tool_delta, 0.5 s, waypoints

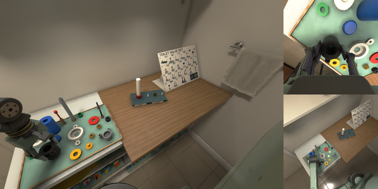R -398 470 202, 0 100 0, 20 0 98, 55. Base. Camera 1343, 0 64 76, 100 0 0

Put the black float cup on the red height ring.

R399655424500500532496 B500500500
